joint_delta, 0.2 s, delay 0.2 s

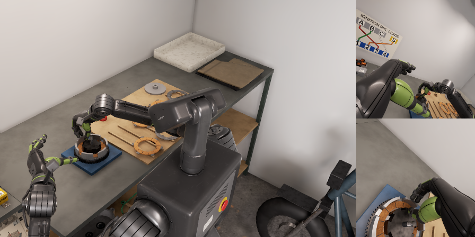R joints 61 32 -51 92 35 -86 44, 602 -182 79, 2 -4 -100, 100 -4 2, 18, tips 15 31 124, 24 64 125, 7 63 125, -10 43 56, -22 42 51. L joints 23 46 -3 140 65 -50 80, 408 108 304, 16 -96 -24, -97 -10 -24, 96, tips 15 12 123, 21 -106 124, 4 -106 125, -13 -107 122, -28 -104 102. Torso joints 381. Base. Camera -335 732 1107, 40 -71 -58, -84 -54 9

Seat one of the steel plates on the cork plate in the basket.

R503500501501502496499507t500496500i500503500m500503500r500497509l502497507 B500500500
